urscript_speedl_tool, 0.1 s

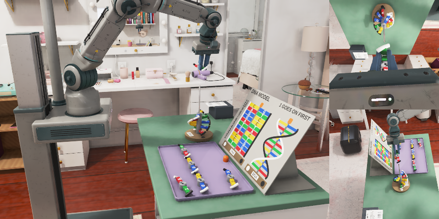R 169 217 1316, -9 95 30, -96 0 -28, 13. Base. Camera 1319, -1 30 95, 100 2 0

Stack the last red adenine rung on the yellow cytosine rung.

speedl(in_tool([0.059, 0.009, 0.144, 0.00, 0.00, 0.00]), a=5)
rq_move(255)
set_base([0.000, 0.000, 0.00])
